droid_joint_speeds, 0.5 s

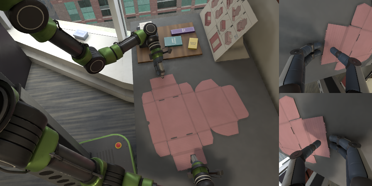R joints 25 15 75 64 -108 81, 526 -264 821, 4 43 -90, -8 -90 -43, 22, tips 0 -21 145, 12 18 146, -12 18 146. L joints 24 15 75 65 -107 81, 528 253 822, 4 -43 -90, 7 -90 44, 22, tips 0 21 145, 12 -18 146, -12 -18 146. Torso joints 642. Base. Camera 358 -465 1789, 2 55 -84, 97 -22 -11

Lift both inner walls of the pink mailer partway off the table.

[0.00, -0.02, 0.01, 0.15, 0.01, 0.03, 0.78, 0.000, 0.000, 0.000, 0.000, 0.002, 0.001, 0.000, 0.003, 0.002, 0.01, -0.02, 0.00, 0.15, 0.00, 0.03, 0.78, 0.000, 0.000, 0.000, 0.000, -0.002, 0.001, 0.000, -0.002, 0.001, 0.000, 0.000, 0.000, 0.000]
